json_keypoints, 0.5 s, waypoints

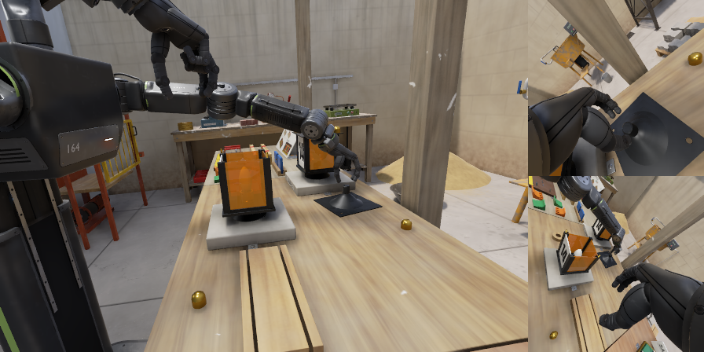R 402 -158 363, 0 0 -100, 70 72 0, 48, tips 12 9 105, 20 70 105, 5 70 105, -8 33 56, -18 33 50. L 745 224 86, 0 0 -100, -97 -25 0, 38, tips 13 -14 104, 20 -64 105, 5 -65 105, -8 -34 56, -18 -33 50. Base. Camera 529 -568 339, -5 96 -28, 100 3 -8
{"right": {"points": [401.7, -158.0, 482.7, 378.0, -182.2, 362.6, 425.7, -133.2, 362.8], "thumb": [12.3, 8.8, 104.7], "index": [19.8, 69.7, 105.1], "middle": [5.4, 69.9, 105.1], "ring": [-8.5, 33.5, 55.7], "little": [-18.4, 33.3, 49.6]}, "left": {"points": [744.5, 223.2, 205.6, 716.5, 216.4, 85.6, 772.7, 231.2, 85.7], "thumb": [12.7, -13.9, 104.2], "index": [19.8, -64.4, 105.3], "middle": [5.4, -64.9, 104.7], "ring": [-8.2, -33.6, 55.9], "little": [-18.1, -32.7, 50.4]}, "base": [0.0, 0.0, 0.000]}

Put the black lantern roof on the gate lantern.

{"right": {"points": [401.8, -157.9, 482.6, 378.1, -182.1, 362.5, 425.8, -133.1, 362.7], "thumb": [12.4, 8.9, 104.7], "index": [19.7, 69.9, 105.1], "middle": [5.4, 70.0, 105.1], "ring": [-8.5, 33.4, 55.7], "little": [-18.1, 33.3, 49.4]}, "left": {"points": [744.2, 224.3, 173.7, 716.8, 217.1, 53.6, 772.6, 231.7, 53.9], "thumb": [12.8, -13.8, 104.2], "index": [19.8, -64.2, 105.3], "middle": [5.5, -64.7, 104.7], "ring": [-8.2, -33.6, 55.4], "little": [-17.5, -32.7, 49.7]}}
